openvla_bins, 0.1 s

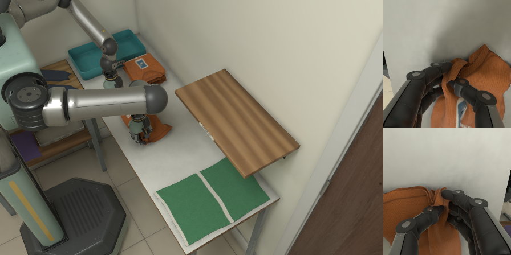R -222 49 1687, 0 62 78, -85 41 -33, 4, tips 0 -13 145, 23 0 146, 0 8 148, -23 1 147. L -367 -139 1836, -1 62 78, 84 -42 34, 5, tips 0 11 145, 23 0 146, 0 -12 147, -23 -7 146. Base. Camera 2130, 1 -62 -78

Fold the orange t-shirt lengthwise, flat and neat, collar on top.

129 124 124 128 128 128 0 128 128 128 128 128 128 128 128 128 128 128 128 128 124 124 128 128 128 0 128 128 128 128 128 128 128 128 128 128 128 128 128 128 128
